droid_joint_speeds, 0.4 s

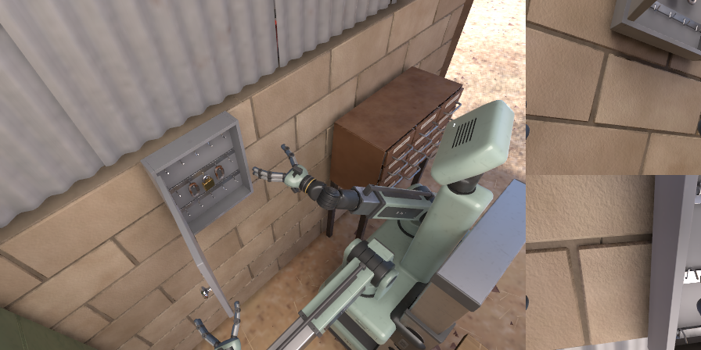R joints -64 120 57 -78 -59 -32, 470 231 1215, 99 12 11, -12 99 0, 126, tips 0 -75 145, 12 74 146, -12 74 146. L joints 87 79 172 101 -109 4, 298 671 892, 91 -33 24, -37 -91 18, 126, tips 0 75 145, 12 -74 147, -12 -74 147. Torso joints 439. Camera -136 674 1992, 55 -36 -75, -65 -75 -11

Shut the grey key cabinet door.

[0.27, 0.11, -0.045, 0.21, 0.10, -0.20, 0.00, 0.000, 0.000, 0.000, 0.000, 0.000, 0.000, 0.000, 0.000, 0.000, -0.09, 0.19, 0.124, 0.49, -0.09, 0.85, 0.00, 0.000, 0.000, 0.000, 0.000, 0.000, 0.000, 0.000, 0.000, 0.000, 0.000]
